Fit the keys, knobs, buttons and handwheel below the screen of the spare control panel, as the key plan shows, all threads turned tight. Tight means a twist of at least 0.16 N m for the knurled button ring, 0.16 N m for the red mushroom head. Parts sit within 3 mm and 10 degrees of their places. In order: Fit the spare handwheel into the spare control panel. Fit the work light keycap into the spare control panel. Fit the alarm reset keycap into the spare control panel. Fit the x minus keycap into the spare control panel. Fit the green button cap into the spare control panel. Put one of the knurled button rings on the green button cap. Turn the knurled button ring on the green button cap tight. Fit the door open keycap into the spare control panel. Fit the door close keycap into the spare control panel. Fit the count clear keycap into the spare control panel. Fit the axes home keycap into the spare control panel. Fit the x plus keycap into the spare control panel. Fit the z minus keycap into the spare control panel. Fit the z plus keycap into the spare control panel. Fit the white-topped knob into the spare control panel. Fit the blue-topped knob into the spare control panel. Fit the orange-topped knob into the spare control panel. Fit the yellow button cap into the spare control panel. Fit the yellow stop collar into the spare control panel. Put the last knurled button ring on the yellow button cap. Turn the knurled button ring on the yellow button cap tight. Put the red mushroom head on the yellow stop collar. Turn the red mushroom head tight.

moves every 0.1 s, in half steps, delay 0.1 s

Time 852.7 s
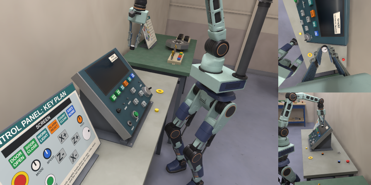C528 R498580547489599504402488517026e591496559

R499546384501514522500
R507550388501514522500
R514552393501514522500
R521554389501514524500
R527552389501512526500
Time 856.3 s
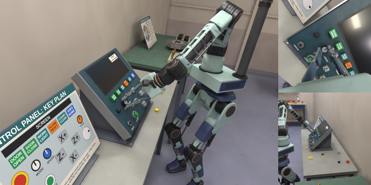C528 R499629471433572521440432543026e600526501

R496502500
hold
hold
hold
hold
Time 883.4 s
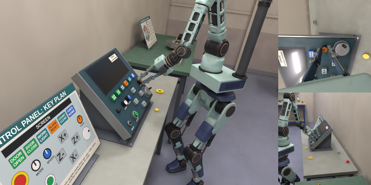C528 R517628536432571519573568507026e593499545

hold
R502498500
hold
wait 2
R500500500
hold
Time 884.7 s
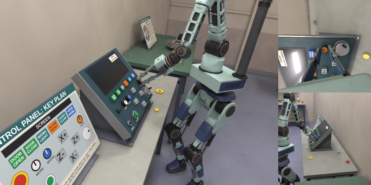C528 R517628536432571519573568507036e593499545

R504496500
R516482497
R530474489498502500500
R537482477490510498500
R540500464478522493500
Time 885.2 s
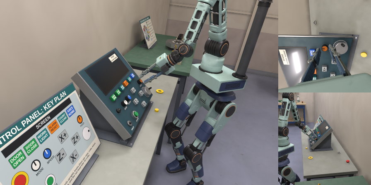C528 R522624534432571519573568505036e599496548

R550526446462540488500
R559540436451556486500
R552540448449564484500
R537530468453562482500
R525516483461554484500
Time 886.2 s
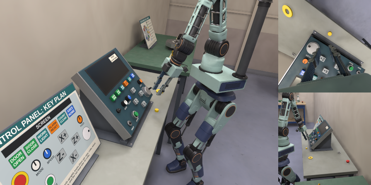C528 R539633519466593510545526414036e596496549

R508506494486532489500
R506506496488530490500
R504508496488532490500
R506512496489536488500
R506520498489542486500
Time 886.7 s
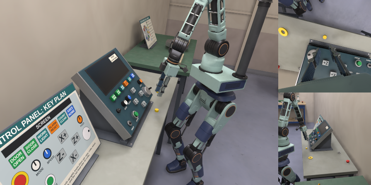C528 R541635517478597507517510402036e593497551

R508534504487552481500
R506554510487560479500
R501568518489558480500
R500564512492536488500
R502548506
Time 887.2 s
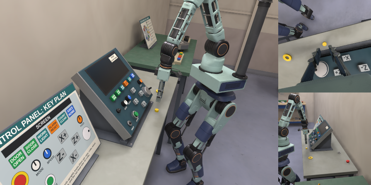C528 R542646519498600502469501405036e580503550

R502524502500502500500
R500506500
hold
hold
hold
R498510498
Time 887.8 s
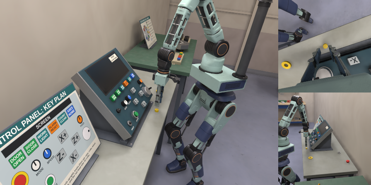C528 R542653520499600501463500407036e575507549

R498520498
R498530498500500498500
R498534498
R498534500
R498528500
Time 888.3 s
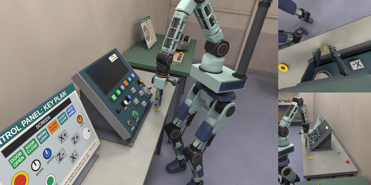C528 R542659519501600501463501407036e570511546

R500520500
R500512500498500500478
hold
hold
hold
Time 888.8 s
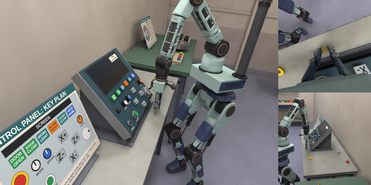C528 R541664519501600500463500407023e567514545

hold
hold
hold
hold
R502482500
R502464494500498500500
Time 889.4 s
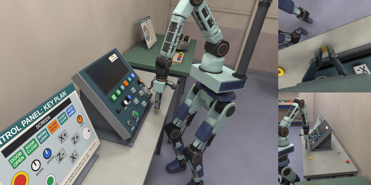C528 R541663519501600500463500407022e567514545

R511458472502492500500
R518464447502484500500
R520464413502480502500
R514464393500476504500e530496455
R501462382502474504500
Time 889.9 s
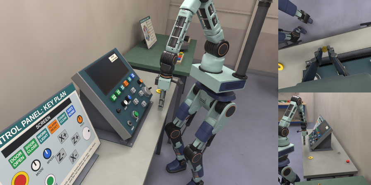C528 R545651502499600501478500402022e576509540

R483460381504470506500
R463456386506464512500
R448456394507458518500
R444460410513450525500
R445466426521442533500
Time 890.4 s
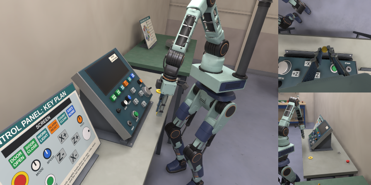C528 R536640473485599506514508401022e579514527

R458476442526444541500
R468486451530448545500
R454490440534454545500
R435492429536460546500
R430498439532470539500
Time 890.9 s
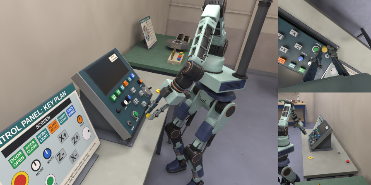C528 R525635458448584516544543421022e587521512

R438506461523480529500
R448518488511488516500
R462528504
R480520507500498502500
R494506504
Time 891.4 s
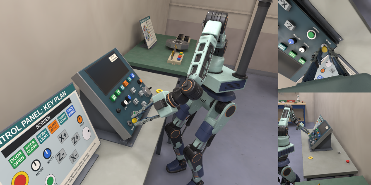C528 R511639451432570520544561434022e588535499

R500500502
hold
hold
R500502502500500498500
R498504504
R496506506500502498500
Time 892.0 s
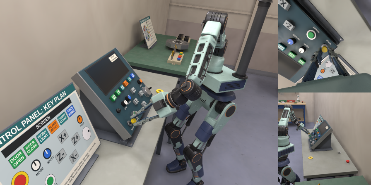C528 R511640451432571520544561435022e588536500

R494508504
R492508502
R492508504
R492508504
R492508504
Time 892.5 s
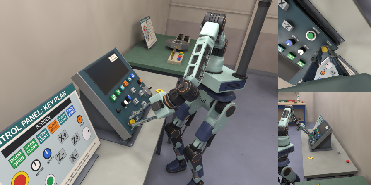C528 R509642452433571520544561434022e586537499

R492508502
R492508504
R492510504
R488514506
R486516505
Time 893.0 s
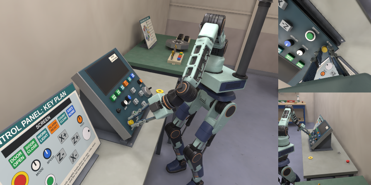C528 R508643453433571520544561434022e586538499

R484518507
R480522507
R496504500
hold
hold
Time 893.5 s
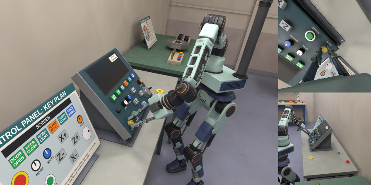C528 R508643453433571520544561434022e586538499

R496504502
hold
hold
R498500502
R502496502
hold
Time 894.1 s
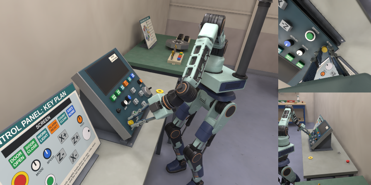C528 R508643453433571520544561434022e586538499

hold
R500498500
hold
hold
hold
R500500500
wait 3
R500500500500500500510
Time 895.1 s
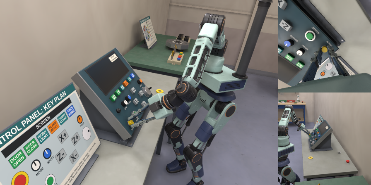C528 R508643453433571520544561434022e586538499

hold
hold
hold
R504496500
R518482495
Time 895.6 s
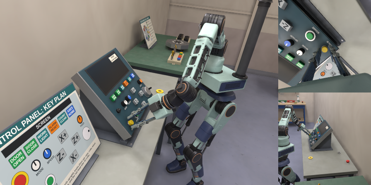C528 R508643453433571520544561434033e586538499

R532468493496502496532
R540466504483514487500
R547470522469532479500
R568474541455550468500
R590478554449564464500
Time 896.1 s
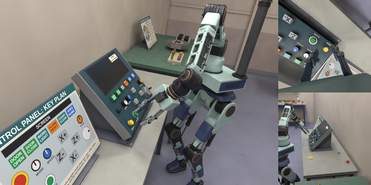C528 R521635456448584516535538415065e586524509

R602484558451574464500
R604494556457580466500
R600500558465586469500
R591504564471590473500
R577504579477592477500
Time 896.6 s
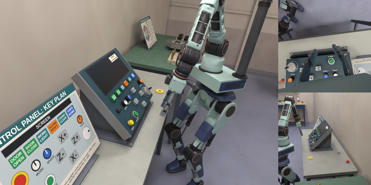C528 R545633471480598506476501403065e588509525

R560504597483590479500
R539504612489586484500
R523504621492578488500
R511506625496566492500
R503506624498556494500
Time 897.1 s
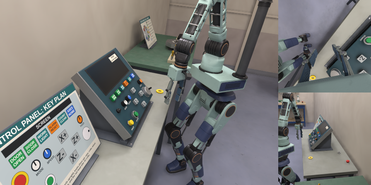C528 R556634499496600501415497447065e595499542

R497508626500550496500
R495508622500542496500
R493510624500540496500
R493512622502536498500
R493514624502534500500
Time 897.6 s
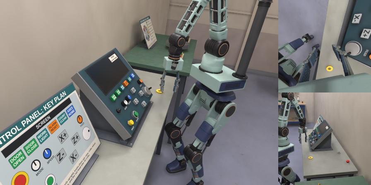C528 R555636533500600500401500488065e598494556

R493516622502532500500
R493518622502530500500
R493520620502530500500
R495524614502530500500
R496528604504528500500e463512523
